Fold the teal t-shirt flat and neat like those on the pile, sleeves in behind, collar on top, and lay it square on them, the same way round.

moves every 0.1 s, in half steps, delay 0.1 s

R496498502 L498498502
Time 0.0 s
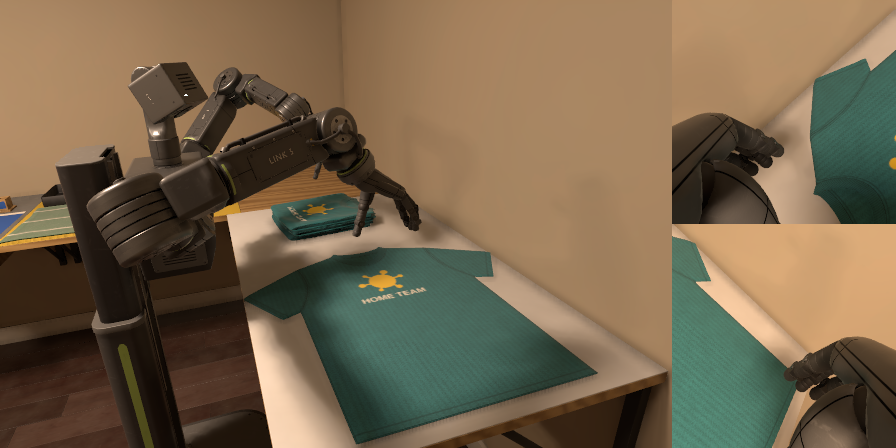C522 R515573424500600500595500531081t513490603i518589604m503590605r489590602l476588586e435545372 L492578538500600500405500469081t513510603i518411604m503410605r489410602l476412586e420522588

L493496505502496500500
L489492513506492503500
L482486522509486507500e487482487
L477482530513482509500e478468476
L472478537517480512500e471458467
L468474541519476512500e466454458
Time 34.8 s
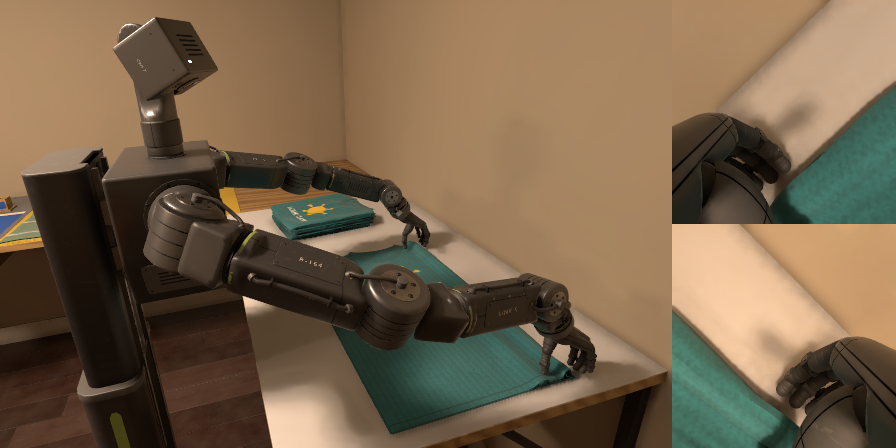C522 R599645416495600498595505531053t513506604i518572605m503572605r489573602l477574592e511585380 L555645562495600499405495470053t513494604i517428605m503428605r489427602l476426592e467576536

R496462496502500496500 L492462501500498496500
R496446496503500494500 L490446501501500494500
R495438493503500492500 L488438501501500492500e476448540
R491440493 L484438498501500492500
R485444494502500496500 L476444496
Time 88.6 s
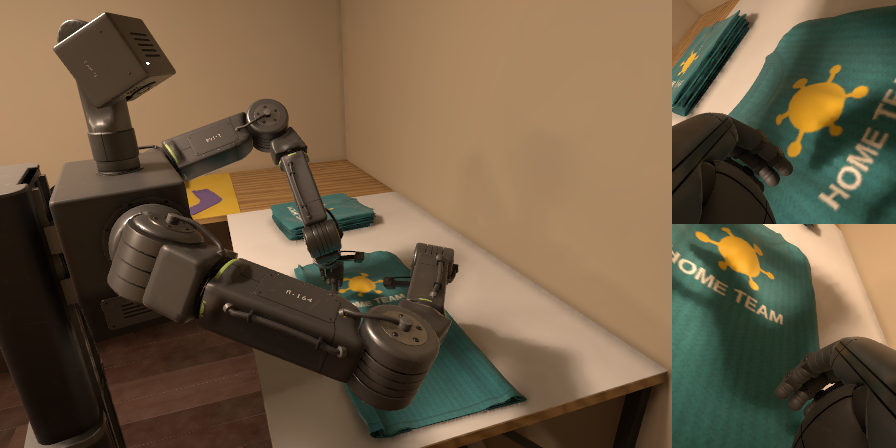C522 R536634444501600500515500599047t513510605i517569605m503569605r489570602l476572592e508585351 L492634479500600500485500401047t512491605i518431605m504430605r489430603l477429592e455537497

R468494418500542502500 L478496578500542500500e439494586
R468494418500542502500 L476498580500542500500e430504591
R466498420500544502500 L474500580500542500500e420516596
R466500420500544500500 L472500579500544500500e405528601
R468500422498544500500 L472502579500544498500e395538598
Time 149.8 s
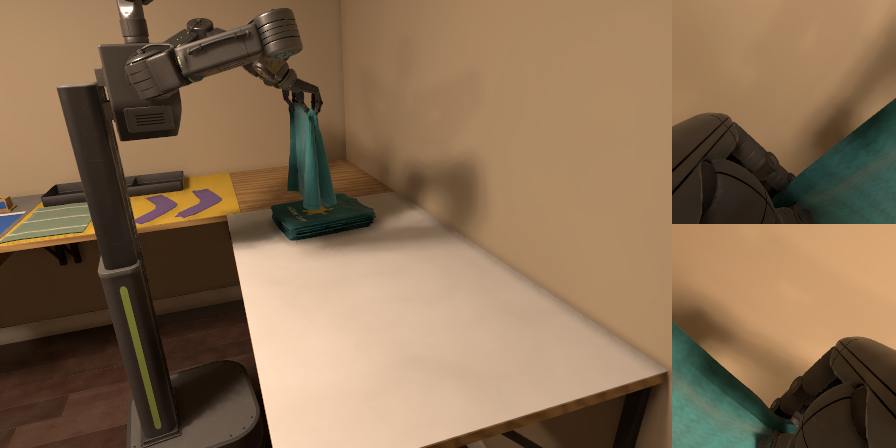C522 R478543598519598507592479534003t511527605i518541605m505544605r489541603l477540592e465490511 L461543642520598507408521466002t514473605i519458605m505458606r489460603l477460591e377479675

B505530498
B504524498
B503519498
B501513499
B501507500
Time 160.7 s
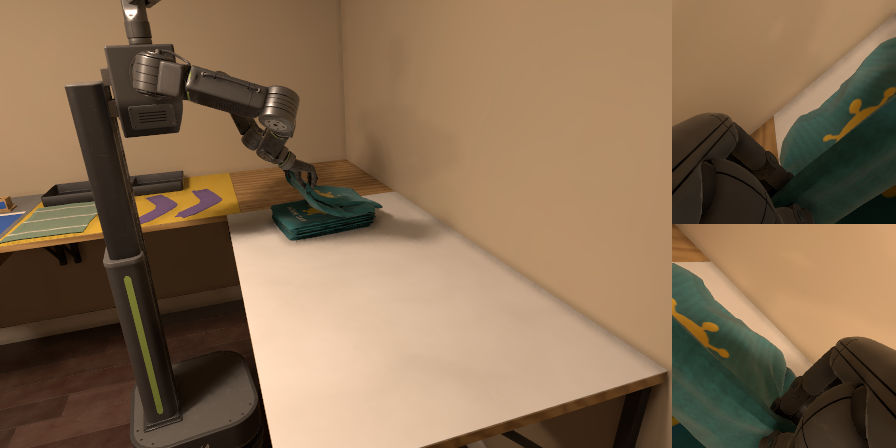C522 R470607610519598508590480539002t511528605i518542605m505544605r489541603l477540592e459532533 L452607653518598508410520461002t514472605i518458606m505458606r489460603l477460591e385526690

R475526487497500506500 L473526487497500506500
R475524489497500506500 L477524490497500506500
R483516492 L483516492
hold
L494502497
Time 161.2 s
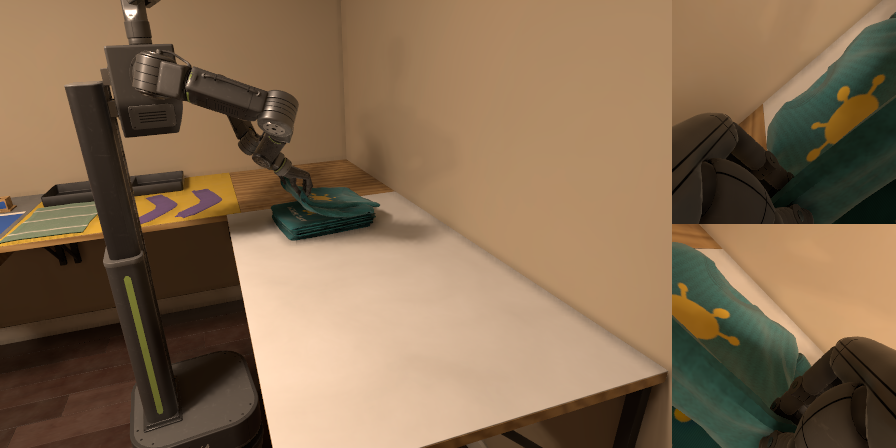C522 R465613608515599506591484539002t511528605i518542605m505544605r489541603l477540592e458535533 L447613650515599507410516460002t514472605i518458606m505458606r489460603l477460591e384529689

hold
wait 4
L502498500
hold
hold
hold
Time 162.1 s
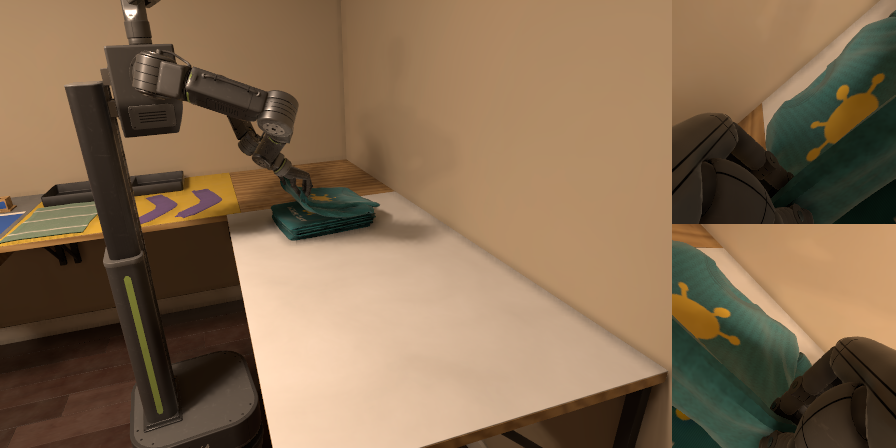C522 R465613608515599506591484539002t511528605i518542605m505544605r489541603l477540592e458535533 L447613651514599507410516460002t514472605i518458606m505458606r489460603l477460591e384529689

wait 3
R495504493 L495504493
R491508487 L491508489
R486514482 L486514482
R484516478 L484516480e507512491
R482520476 L482518478e509514489
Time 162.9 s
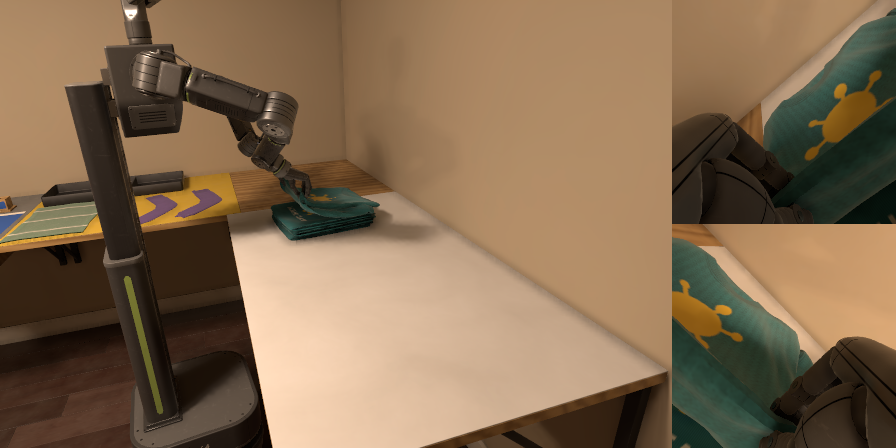C522 R464614607515599506591484539002t511528605i518542605m505544605r489541603l477540592e458536532 L446614649514599506410516460002t514472605i518458606m505458606r489460603l477460591e384530689

R480524476 L480522478e509516487
R480526478 L476526475
R478528480 L476528477
R476530481 L474530481
R474532483 L474532483e489534493
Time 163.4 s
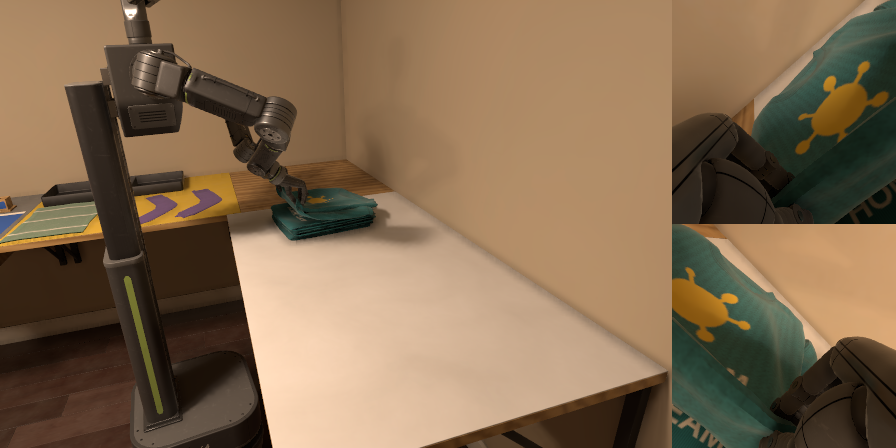C522 R461619603515599507591484539002t511528605i518542605m505544605r489541603l477540592e456539530 L443618645514599507410516460002t514472605i518458606m505458606r489460603l477460591e385534686

R473532485 L473532485e481540494
R473532485 L473532487500500498500
R475532487e489520505 L473532489
R475532487500500498500e489520507 L475532489
R477530490 L477530490
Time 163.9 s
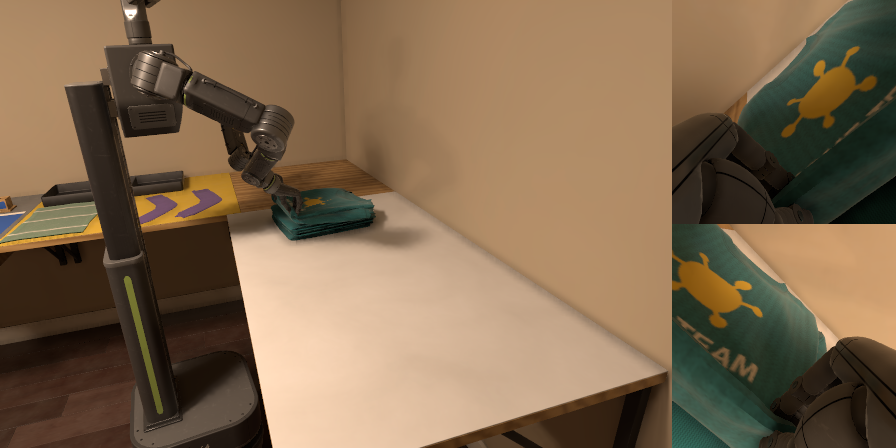C522 R456626599515599506591484539002t511528605i518542605m505544605r489541603l477540592e454544530 L437626642515599507410516460002t514472605i518458606m505458606r489460603l477460591e382541685

R479528490r501494497 L481528490
R483524492 L481524492500500498500
R485520492 L485522494e487522493
R488516495r502494497 L486516495e486518495
R492512495500498500500 L490512497
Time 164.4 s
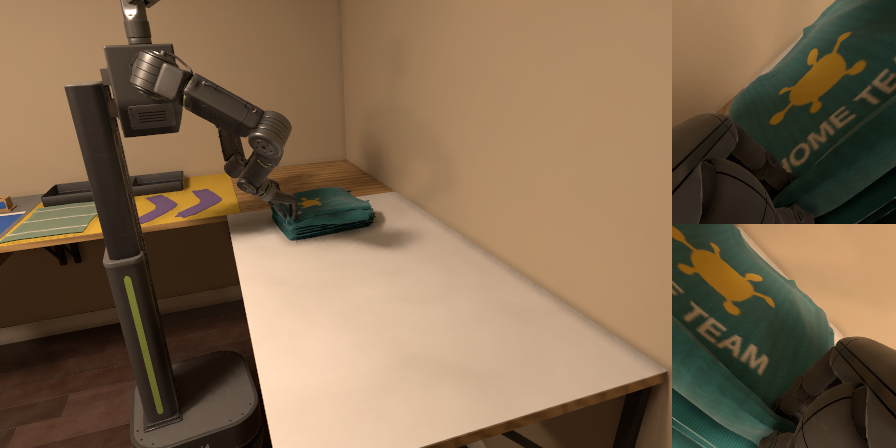C522 R453631598516598507590483539002t511528605i518542605m505544605r488541603l477540592e452548531 L434631641516598507410517461003t514473605i518458605m505458606r489460603l477460591e381546683

hold
Rm500491496
hold
Rm499491496
hold
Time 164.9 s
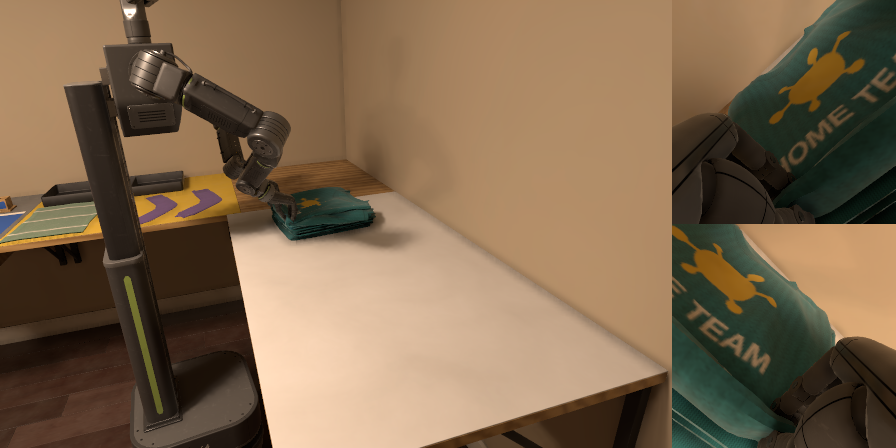C522 R452631598517598507590482540003t511527605i518542605m505544605r489541603l477540592e452548531 L434631640517598507410519461003t514474605i518458605m505457606r489460603l477460591e380547683

hold
R496510498500502502500t505535483
hold
hold
hold
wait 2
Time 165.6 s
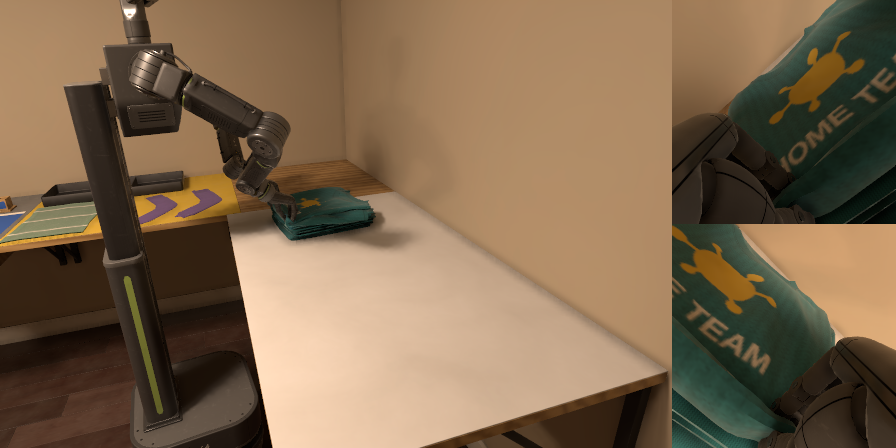C522 R452631598517598507590482539003t511527605i517542605m502543605r489540603l477540592e452548531 L434631640517598507410519461003t514474605i518458605m505458606r489460603l477460591e380547683

hold
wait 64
R496504496 L496504498
R496498498 L498498498
R496492498 L498492496
R496490500 L498488496
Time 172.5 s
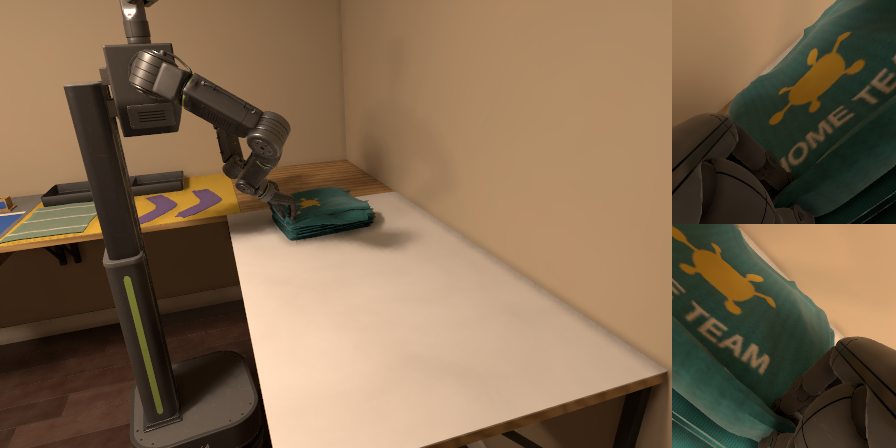C522 R452631598516598507590482539003t511527605i518542605m502543605r489540603l477540592e452548531 L433631640517598507410518461003t514474605i518458605m505458606r489460603l477460591e380547683

R496490500m502491495
hold
Rm501490495
hold
hold
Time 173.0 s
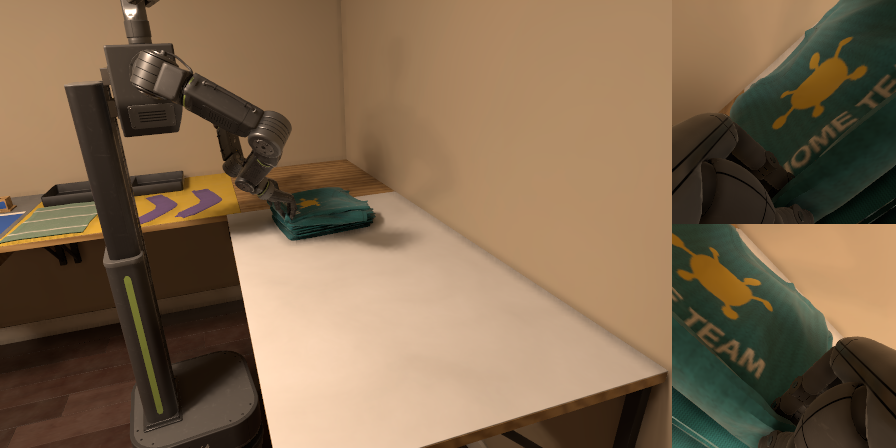C522 R451629598516598507590483539002t511528605i518542605m505544605r489540603l477540592e452548530 L433629640516598507410518461002t514473605i518458605m505458606r489460603l477460591e379546683

hold
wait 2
R498502500
hold
hold
R500500498
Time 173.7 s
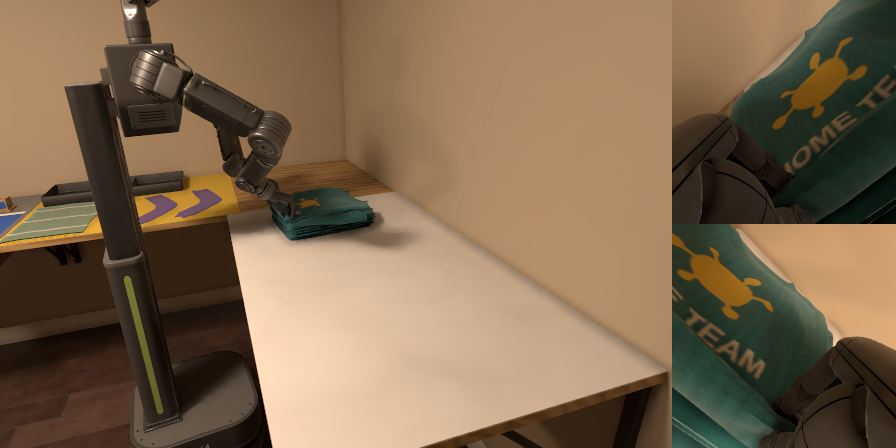C522 R452630598516598507590483539002t511528605i518542605m503543605r489540602l477540592e452548530 L433629640516598507410518460002t514473605i518458605m505458606r489460603l477460591e379546683

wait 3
Rt505530487i498485493m501494497r501499499l499502501 Lt502471487i498515493m499508496r500499500l499497501
R496500498t503511496i500505501m500508500r500509501l498510502 Lt500489496i500497500m499493500r499488501l496488503
Rt501487500i500522501m500521501r499528501l498528501 L496500498t498512500i500478501m499479501r498472501l498473502
Rt501477500i500525500m500522500r499531500l500529499 Lt498521500i500472500m500472500r500471500l500473500
Rt500474500i499522498m500517499r501523498l502522498 Lt498525500i499474498m500477499r501480498l502480498
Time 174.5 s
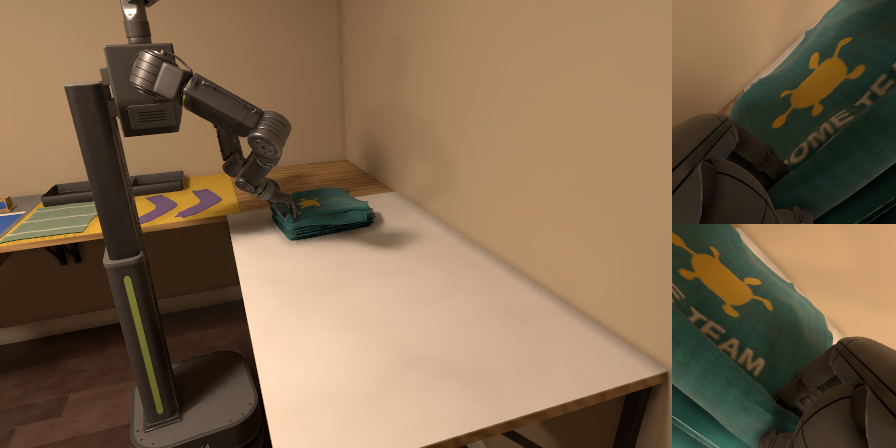C522 R451630598516598507590483539018t513525604i518554607m503557606r488557604l474558594e452548530 L433629640516598507410517460018t513476604i518446607m503445607r488442604l474442594e379546683

Rt500486499i499514498m500512499 Lt500514499i499487498m500488498r502491498l501490498
Rt500496499l502504499 Lt500504499l502494499
Ri500502500
Rm500501500 Li500501500
hold
Ll500499500
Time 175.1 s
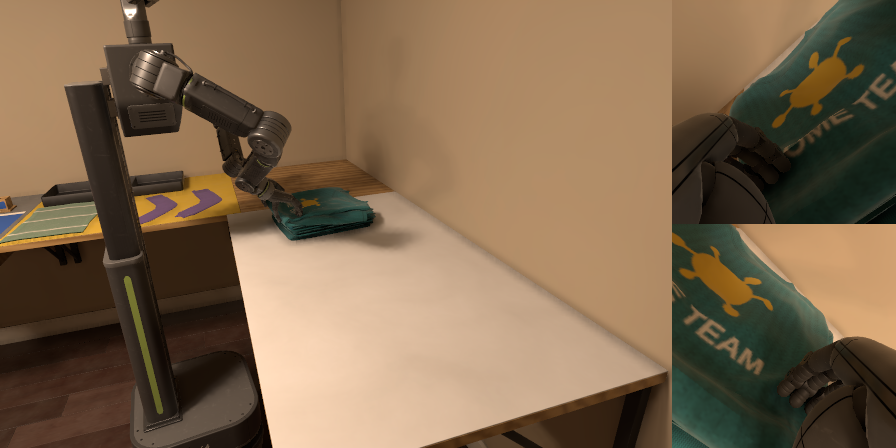C522 R451630598516598507590483539054t513506604i517572605m504572605r490573602l477574592e452548530 L433630640516598507410517460053t512494604i517427605m503428605r490428602l477425592e379546683

hold
R496498498 L496500498
R494498497 L494498497
hold
R494498497 L494498497
R494498497 L494498497
R492498495 L494498497
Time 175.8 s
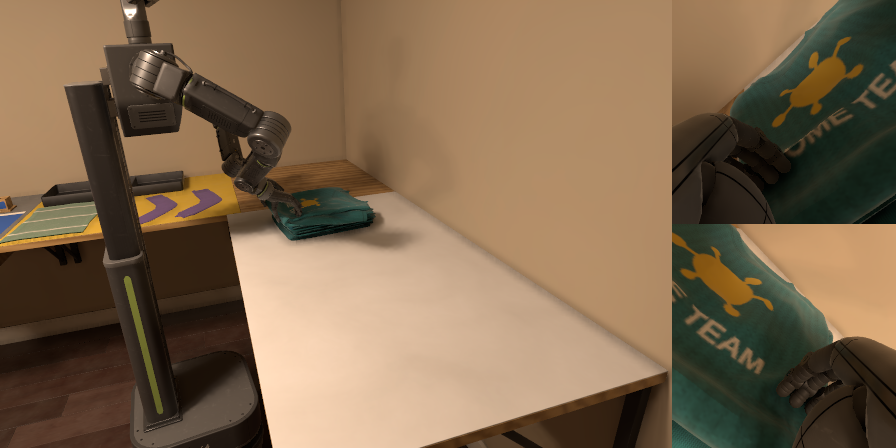C522 R451629598516598507590483539053t513506604i518572605m504572605r490573602l477574592e452548530 L433629640516598507410517460053t512494604i517428605m503428605r490428602l477425592e379546684

L494498495
R494498495 L494498495
R494498497 L494498495
R494498497 L494498497
hold
